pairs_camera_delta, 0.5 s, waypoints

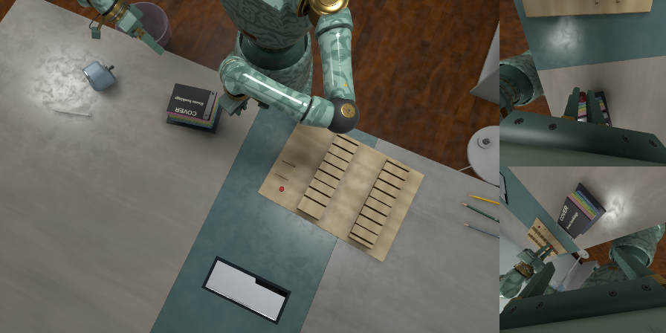R -278 -354 1147, 60 45 66, -44 -50 74, 110. L -28 -172 1186, 3 26 96, -70 69 -17, 14. Base. Camera 1991, -2 -26 -96

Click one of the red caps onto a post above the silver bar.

R: position x=+0 y=+0 z=+0 rotation rx=+0.0 ry=+0.0 rz=+0.0 | L: position x=-76 y=-60 z=+21 rotation rx=+0.2 ry=-0.3 rz=+0.1 grip=-14 | base forward=+0 left=+0 turn_left=+0.0
